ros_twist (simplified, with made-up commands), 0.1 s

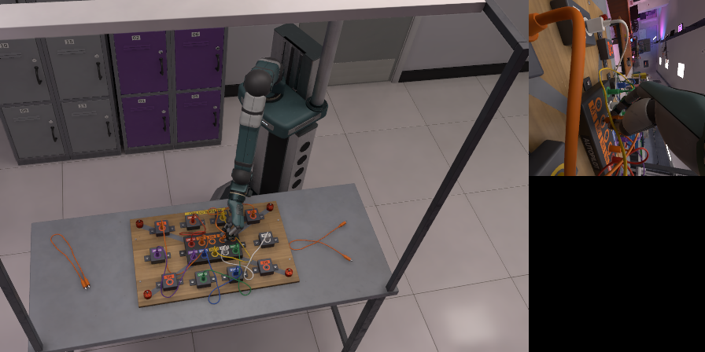R 544 363 63, 62 -7 -78, 27 95 13, 0, tips 12 40 124, 20 60 127, 7 45 63. Base. Camera 1314 1243 1846, -46 -44 -77, -76 64 10

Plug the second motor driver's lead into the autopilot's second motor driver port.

twist: {linear: {x: 0.003, y: 0.006, z: 0.026}, angular: {x: 0.00, y: 0.00, z: 0.00}}
gripper: {position: 0.000}
thumb: {thumb_x: 0.003, thumb_y: -0.021, thumb_z: 0.011}
index: {index_x: 0.000, index_y: 0.010, index_z: 0.010}
middle: {middle_x: 0.000, middle_y: 0.000, middle_z: 0.000}
cmd_vel: {linear: {x: 0.000, y: 0.000}, angular: {z: 0.00}}
